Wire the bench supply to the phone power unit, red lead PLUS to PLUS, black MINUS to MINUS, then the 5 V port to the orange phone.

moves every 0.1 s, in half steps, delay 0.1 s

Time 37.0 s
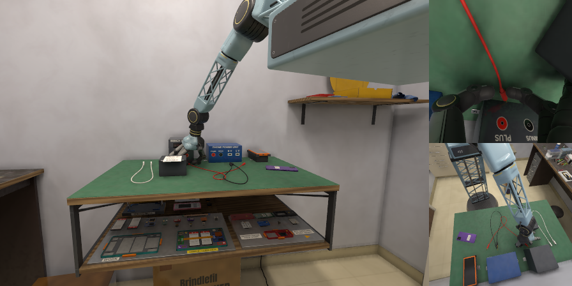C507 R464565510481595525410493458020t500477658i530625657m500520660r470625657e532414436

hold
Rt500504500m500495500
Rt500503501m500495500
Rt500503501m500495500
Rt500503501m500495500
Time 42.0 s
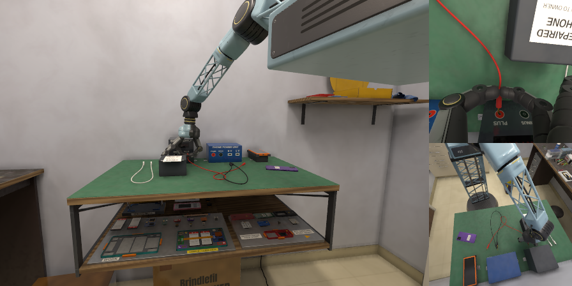C507 R462553504494600497402493482000t500486658i530624658m500507661r470623658e531417436

hold
hold
R500498500
hold
hold
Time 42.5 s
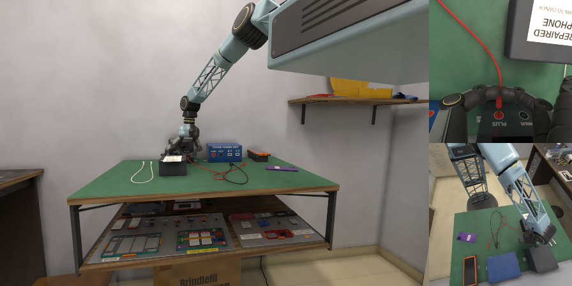C507 R462553504494600494402494482000t500486658i530624658m500507661r470623658e531420436

R499502504
R496504507
R496506509
R496506507
R499504506
hold
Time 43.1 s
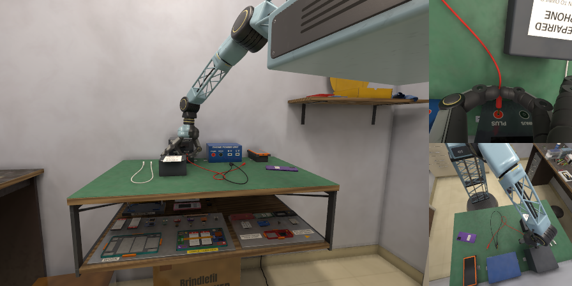C507 R461554505495600494402494482000t500486658i530624658m500507661r470623658e530423436

hold
hold
R500500502
R499502506
hold
hold
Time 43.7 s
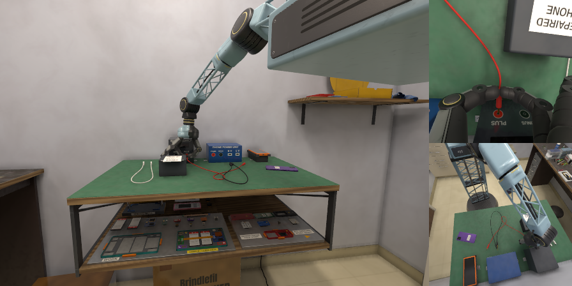C507 R461555506494600494402494482000t500486658i530624658m500507661r470623658e529424436

hold
R502504502
R501506504
R501504504
hold
hold
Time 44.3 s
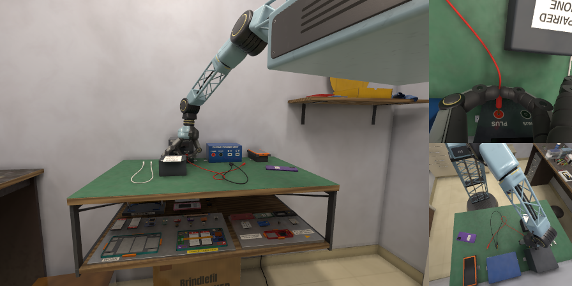C507 R461556507495600494402494482000t500486658i530624658m500507661r470623658e529426436

hold
R500502502
R499504504
hold
hold
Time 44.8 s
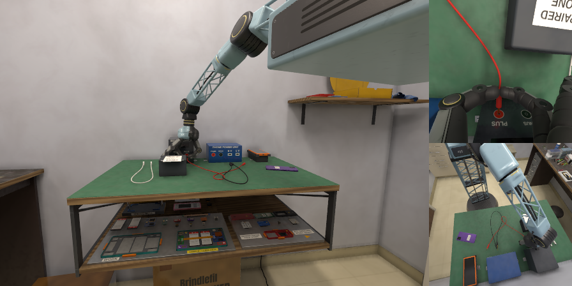C507 R461556508495600494402494482000t500486658i530624658m500507661r470623658e529427436

hold
R499498504
R497500505
R497500503
hold
hold
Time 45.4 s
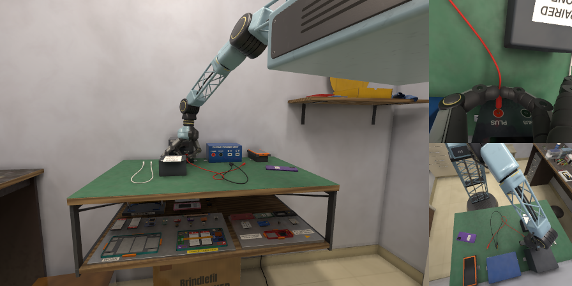C507 R460556508495600494402494482000t500486658i530624658m500507661r470623658e529428436

hold
R502498502502500500500
R502496502504500501500
R501494504506500501500
R499492504506500501500
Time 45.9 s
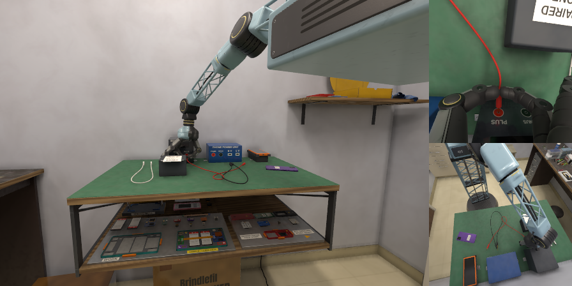C507 R461556508494600495402493482000t500486658i530624658m500507661r470623658e529427436

R499492506506500501500
R501494504506500501500
R501496504506500501500
hold
R499496504
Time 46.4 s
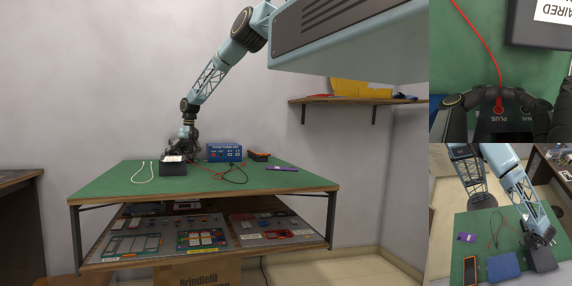C507 R461555509493600500402493482000t500486658i530624658m500508661r470623658e529422436

hold
hold
R499494504
R499494506502500500500
R499492506504500501500
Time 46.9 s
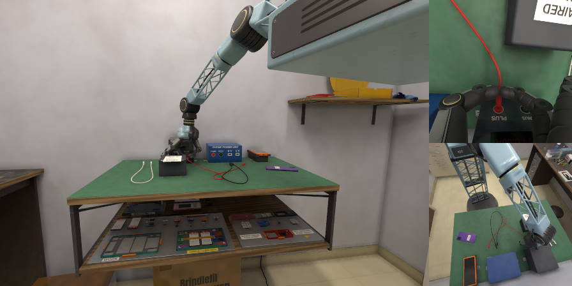C507 R460555509493600500402494481000t500486659i530624658m500508661r470623658e529422436

R500492508506500501500
R500492508
R501494504504500501500i500504496r500503497
hold
hold
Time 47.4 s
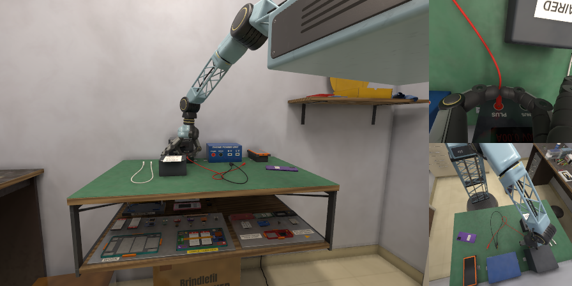C507 R460554510493600503402493481000t500486659i530624657m500508661r470624657e529420436

hold
R499496506506500501500
R498496508510498502500
R497494512512498503500
R499494512512498503500
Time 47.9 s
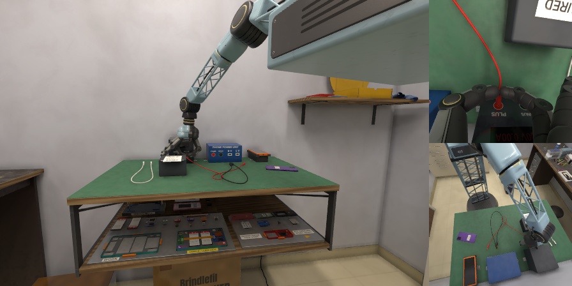C507 R460554510492599507402493480000t500486659i530625657m500508661r470626655e529417435

R499494514514498503500
R499492516514498503500
hold
Rt500507496
R499494512
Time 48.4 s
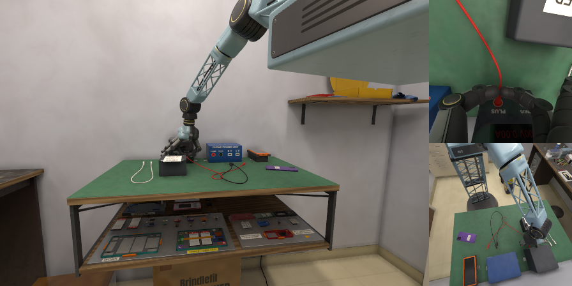C507 R460554511490598514402494479000t500486659i530625657m500508661r470626655e528414434

hold
hold
R499492514
R498492518
R497490522
R497490524
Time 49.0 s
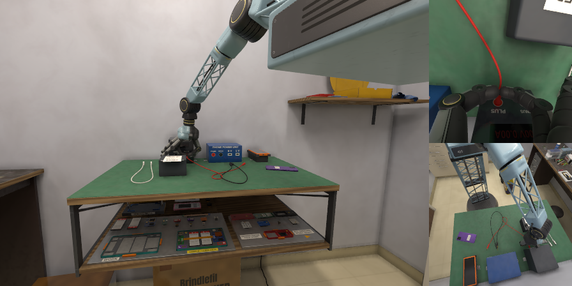C507 R460554511491599514402494479000t500486659i530625656m500508661r470626655e528415434

R497490524504498501500
hold
hold
R496488526
R496488528t500504498
R497488532
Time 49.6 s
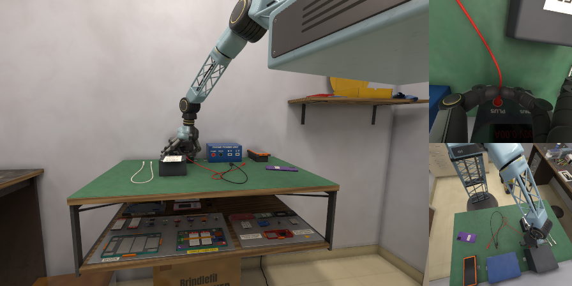C507 R460554511491599514403494479000t500485659i530625656m500508661r470626655e528415434

R497486532
R497486534
hold
hold
R499490524
R501492515
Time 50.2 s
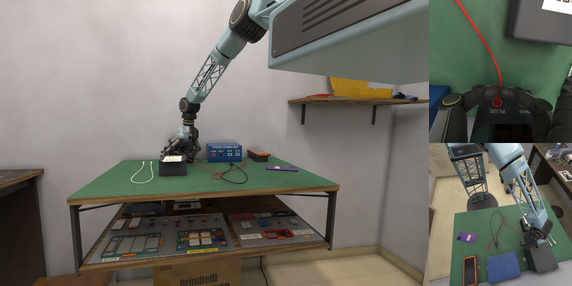C507 R459554511491599514402494479000t500485659i530625656m500507661r470626655e528415434

R503494507
R504496501
R504496499
hold
hold
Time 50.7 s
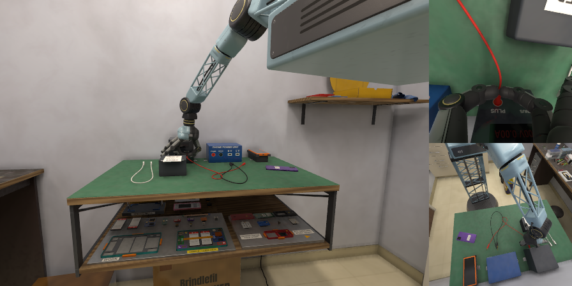C507 R460554511490598515403494478000t500485659i530625656m500507661r470626655e528413434

Rt500503498i500500499m500503499r500499502
Rt500500498m500507498
Rt500496498i500501499m500512498
Rt500491498i500502498m500515499
Rm500509500
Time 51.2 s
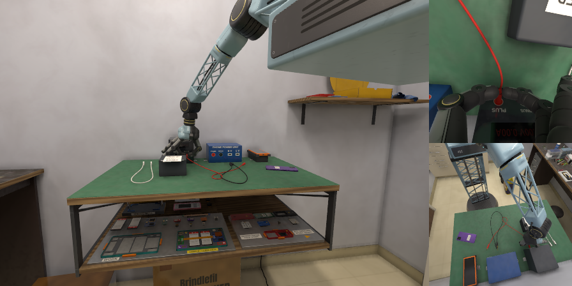C507 R460554511490598516403494478012t500482657i530622659m500518659r470625657e528413434

Rt500495500i500504496m500503501
R500500500
hold
R500498500
R501488496
R504476491
